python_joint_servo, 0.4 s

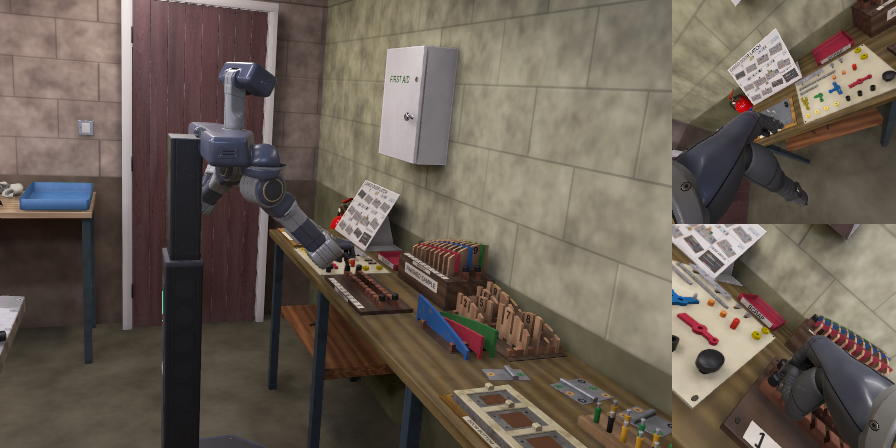R joints -21 48 -71 64 -13 -65 80, 501 212 66, 36 12 -93, 89 24 38, 0, tips 21 44 81, 16 54 126, 6 44 74, -10 41 66, -22 39 60. L joints 107 59 -29 91 66 -109 -28, 216 609 290, 0 0 -100, -97 -26 0, 96, tips 15 12 123, 21 -106 124, 4 -106 125, -13 -107 122, -28 -104 102. Torso joints 671. Base. Camera -298 -1874 710, 33 92 -22, 94 -32 7
right.servo_j([-0.359, 0.837, -1.240, 1.119, -0.226, -1.129, 1.404])
right.gripper.move(0.000)
right.move_thumb(0.021, 0.044, 0.081)
right.move_index(0.016, 0.054, 0.126)
right.move_middle(0.006, 0.044, 0.074)
right.move_ring(-0.010, 0.041, 0.066)
right.move_little(-0.022, 0.039, 0.060)
left.servo_j([1.863, 1.036, -0.514, 1.589, 1.148, -1.899, -0.489])
left.gripper.move(0.096)
left.move_thumb(0.015, 0.012, 0.123)
left.move_index(0.021, -0.106, 0.124)
left.move_middle(0.004, -0.106, 0.125)
left.move_ring(-0.013, -0.107, 0.122)
left.move_little(-0.028, -0.104, 0.102)
torso.move(0.671)
base.move(0.000, 0.000, 0.000)

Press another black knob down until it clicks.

right.servo_j([-0.378, 0.848, -1.225, 1.077, -0.176, -1.127, 1.376])
right.move_index(0.018, 0.044, 0.123)
right.move_middle(0.006, 0.044, 0.075)
right.move_ring(-0.009, 0.040, 0.067)
left.servo_j([1.858, 1.043, -0.514, 1.583, 1.148, -1.899, -0.485])
torso.move(0.669)
